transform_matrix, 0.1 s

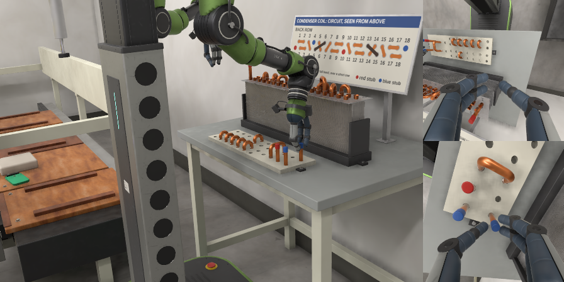R 336 -200 73, 15 8 -98, 85 49 17, 17, tips 0 -18 145, 12 16 146, -12 17 147. L 335 348 286, 0 -31 -95, 0 95 -31, 18, tips 0 18 145, 12 -17 147, -12 -17 147. Base. Camera -520 -1291 522, 43 86 -29, 88 -46 -7
right matrix: -0.499 0.853 0.153 0.336 0.867 0.492 0.083 -0.200 -0.005 0.174 -0.985 0.073; gripper: 0.017; thumb: 0.000 -0.018 0.145; index: 0.012 0.016 0.146; middle: -0.012 0.017 0.147
left matrix: -1.000 -0.003 0.001 0.335 -0.003 0.951 -0.308 0.348 0.000 -0.308 -0.951 0.286; gripper: 0.018; thumb: 0.000 0.018 0.145; index: 0.012 -0.017 0.147; middle: -0.012 -0.017 0.147
base: 0.000 0.000 0.000

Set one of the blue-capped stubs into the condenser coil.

right matrix: -0.499 0.854 0.149 0.335 0.867 0.490 0.090 -0.200 0.004 0.174 -0.985 0.072; gripper: 0.012; thumb: 0.000 -0.015 0.145; index: 0.012 0.012 0.146; middle: -0.012 0.013 0.147
left matrix: -1.000 -0.003 0.000 0.335 -0.003 0.951 -0.310 0.348 0.001 -0.310 -0.951 0.286
